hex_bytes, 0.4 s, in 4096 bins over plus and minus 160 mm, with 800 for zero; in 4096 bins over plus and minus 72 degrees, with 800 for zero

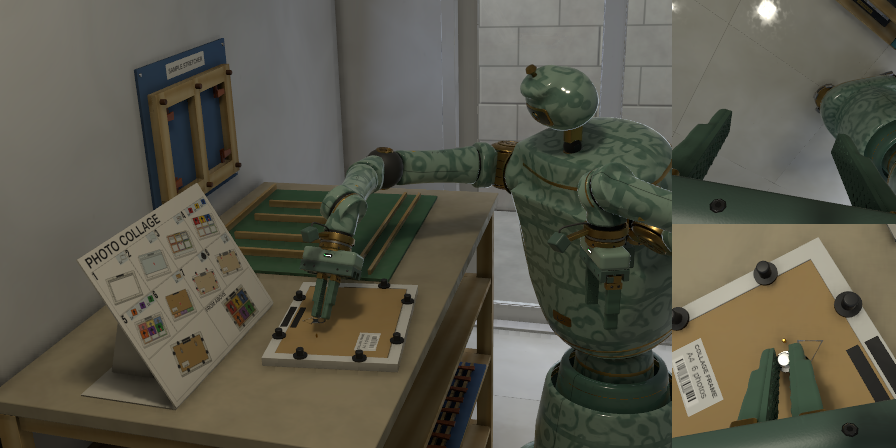R -70 732 1505, -25 82 -51, -90 0 44, 10. L 404 659 1311, -1 100 0, -4 0 100, 86. Base. Camera 791, -2 35 94, 100 6 0

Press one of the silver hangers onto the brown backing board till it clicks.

83C80185D7E8800822FFC80080080080080080037F800800800
